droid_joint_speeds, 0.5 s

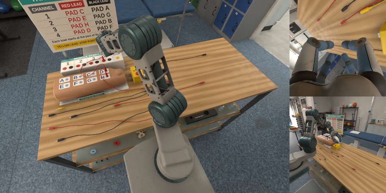R joints 7 -35 24 106 72 48 -44, 566 -108 996, 2 -71 -71, 97 19 -16, 35, tips 0 -27 157, 27 0 158, 0 27 157, -27 0 157. Torso joints 566. Base. Head -18 56. Camera 8 141 1526, 53 -17 -83, -31 -95 0

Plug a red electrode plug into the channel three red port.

[0.02, 0.25, 0.67, -0.26, -0.03, -0.08, -0.43, 0.78, 0.000, 0.000, 0.000, 0.000, 0.000, 0.000, 0.000, 0.000, 0.000, 0.000, 0.000, 0.000, 0.000, 0.000, 0.000, 0.000, 0.00, 0.00]
